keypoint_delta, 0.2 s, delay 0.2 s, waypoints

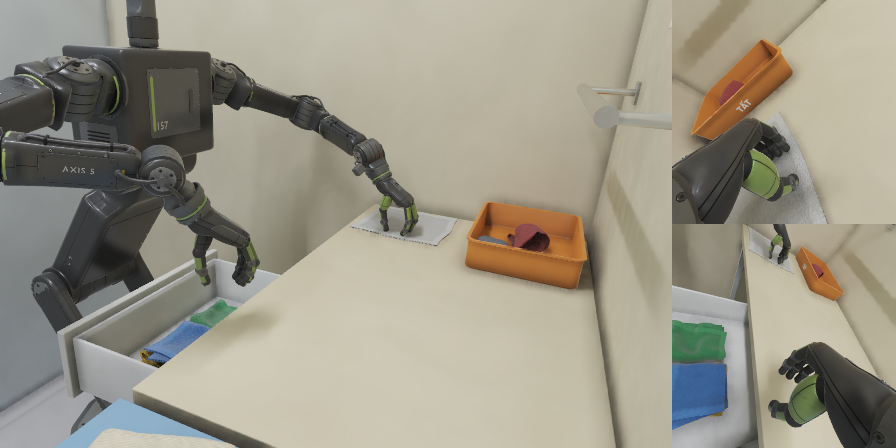R -179 384 765, -6 100 -1, 87 6 49, 40, tips 15 19 124, 21 74 126, 4 74 125, -12 75 122, -28 77 109. L 187 454 1245, -1 100 0, -89 0 45, 35, tips 15 -22 124, 21 -72 125, 4 -72 125, -12 -73 122, -28 -74 109. Base. Camera 1293, 2 34 94, 100 -5 0

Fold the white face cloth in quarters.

R525497473496501512511499500t500500500i500500500m500500500r500500500l500500500 L500501500504499498496499502t500500500i500500500m500500500r500500500l500500500 B500500500
